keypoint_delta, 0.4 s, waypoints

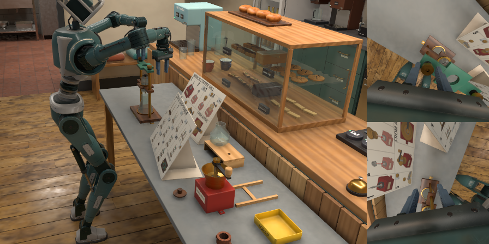R -96 646 2072, 0 100 0, -71 -1 -71, 47. L -238 641 2326, 0 100 0, 67 0 -74, 38. Base. Camera 982, 1 42 91, 100 -3 0

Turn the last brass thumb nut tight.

R500500500 L500499499519501548481501457 B500500500
